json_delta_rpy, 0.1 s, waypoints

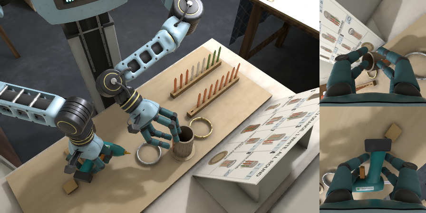R 535 -173 75, 7 -8 -99, -64 -77 2, 29, tips 19 -14 131, 19 31 131, -19 28 131, -19 -34 131. L 593 52 140, 65 46 -61, -16 -69 -70, 20, tips 19 18 131, 19 -18 131, -19 -18 131, -19 18 131. Base. Camera 893 -107 777, -52 23 -82, 43 90 -3

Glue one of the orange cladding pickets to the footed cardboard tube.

{"right": {"position": {"x": -0.6, "y": -0.4, "z": 1.0}, "rotation": {"roll": -0.2, "pitch": 0.1, "yaw": 0.0}, "grip": 0.12, "thumb": {"thumb_x": -0.4, "thumb_y": 5.2, "thumb_z": -2.0}, "index": {"index_x": -1.0, "index_y": -6.2, "index_z": -1.0}, "middle": {"middle_x": -1.0, "middle_y": -8.1, "middle_z": -1.9}, "ring": {"ring_x": -1.0, "ring_y": 6.1, "ring_z": -0.5}}, "left": {"position": {"x": -31.9, "y": 6.7, "z": 17.9}, "rotation": {"roll": -5.0, "pitch": 4.2, "yaw": -8.6}, "grip": 0.08, "thumb": {"thumb_x": 0.0, "thumb_y": -3.8, "thumb_z": -0.5}, "index": {"index_x": 0.0, "index_y": 5.4, "index_z": -1.0}, "middle": {"middle_x": 0.0, "middle_y": 5.5, "middle_z": -1.0}, "ring": {"ring_x": 0.0, "ring_y": -5.4, "ring_z": -1.0}}, "base": {"forward": -0.1, "left": 0.3, "turn_left": 0.0}}
